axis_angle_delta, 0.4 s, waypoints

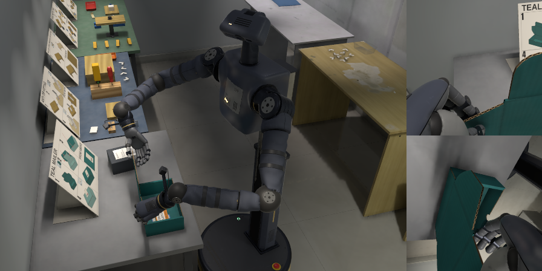R 541 -81 251, 35 88 -32, -59 -6 -81, 49, tips 15 15 124, 21 79 126, 4 79 125, -12 80 122, -28 81 109. L 595 145 182, -3 -53 -85, -100 6 0, 0, tips 15 -37 124, 20 -50 125, 4 -52 124, -12 -52 122, -28 -49 109. Base. Camera 889 1215 1327, -37 -72 -59, -89 47 -1

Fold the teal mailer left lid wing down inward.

right position: -0.7 0.1 0.0; rotation: -0.30 -0.93 0.20 9.5; gripper: 4.3; thumb: 0.0 0.5 -0.1; index: 0.0 -0.4 -0.1; middle: 0.0 0.0 0.0; ring: 0.0 -0.3 0.0; little: 0.0 -0.2 0.0
left position: -0.3 0.1 0.0; rotation: -0.35 -0.94 0.00 1.1; thumb: 0.2 -1.7 -0.7; index: 0.0 1.0 -0.4; middle: 0.0 0.4 -0.2; ring: 0.0 0.4 -0.2; little: 0.0 0.0 0.0
base: 0.0 0.0 0.0
